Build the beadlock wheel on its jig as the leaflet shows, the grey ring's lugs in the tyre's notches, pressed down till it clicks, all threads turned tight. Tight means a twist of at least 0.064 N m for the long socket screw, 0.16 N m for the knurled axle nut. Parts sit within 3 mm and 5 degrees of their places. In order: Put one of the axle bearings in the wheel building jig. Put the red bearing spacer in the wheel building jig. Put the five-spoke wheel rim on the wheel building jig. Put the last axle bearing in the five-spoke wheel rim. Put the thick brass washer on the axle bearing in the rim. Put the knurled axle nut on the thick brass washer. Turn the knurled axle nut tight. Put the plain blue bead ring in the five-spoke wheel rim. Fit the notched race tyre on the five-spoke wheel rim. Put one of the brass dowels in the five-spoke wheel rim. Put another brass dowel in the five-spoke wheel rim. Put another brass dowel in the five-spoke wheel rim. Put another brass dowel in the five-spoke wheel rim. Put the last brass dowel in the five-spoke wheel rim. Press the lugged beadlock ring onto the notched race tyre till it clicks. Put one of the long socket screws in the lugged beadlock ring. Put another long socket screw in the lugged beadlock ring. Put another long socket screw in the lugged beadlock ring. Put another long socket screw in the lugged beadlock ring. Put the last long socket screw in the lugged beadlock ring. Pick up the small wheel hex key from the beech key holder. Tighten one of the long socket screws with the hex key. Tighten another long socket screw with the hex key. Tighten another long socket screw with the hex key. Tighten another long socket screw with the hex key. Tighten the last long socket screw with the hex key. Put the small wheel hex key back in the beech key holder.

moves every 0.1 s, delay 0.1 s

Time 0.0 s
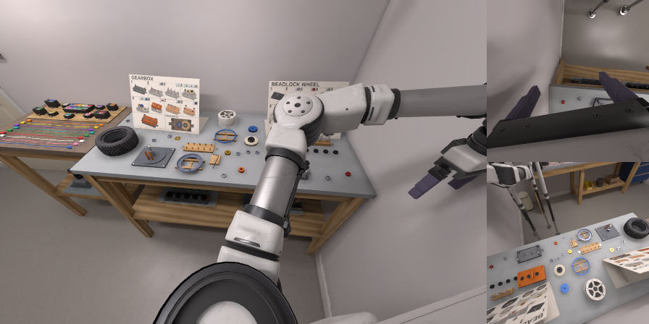C546 R613588311500600500402500479110e526549328 E487546

hold
B503502498
B511506493
B521511486
B532516479
B541520472
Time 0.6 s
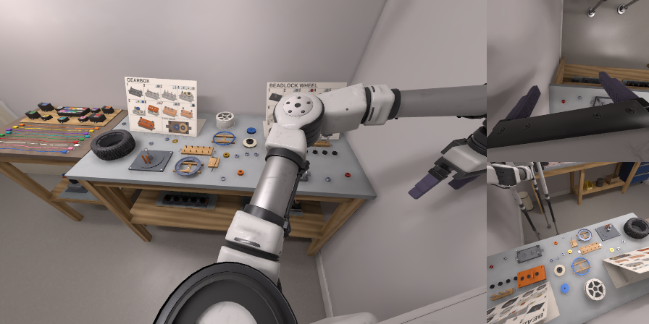C545 R613588311500600500402500479110e526549327 E487546

B549524467
B554527464
B558528462
B559528461
B558528461
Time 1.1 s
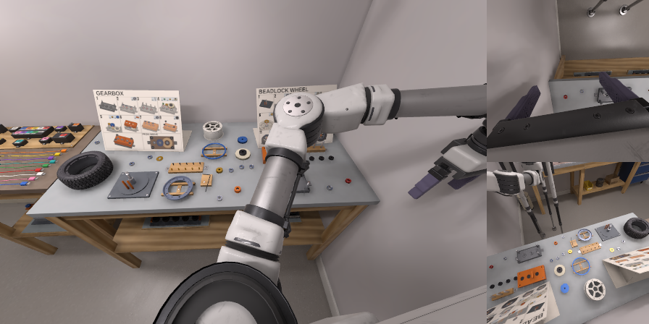C545 R613588311500600500402500479110e527549326 E487546

B555527463
B551525466
B544522471
B535518476
B526513483
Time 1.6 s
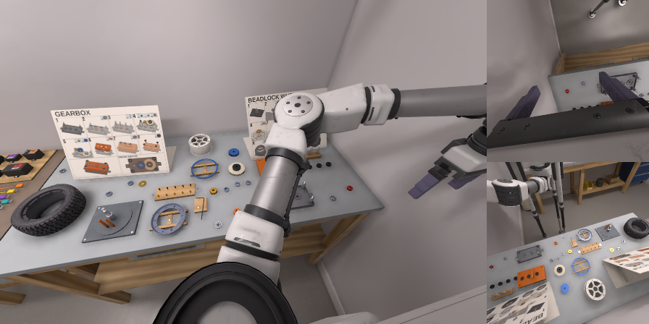C546 R613588311500600500402500479110e527549326 E487546

B515507490
hold
hold
hold
hold
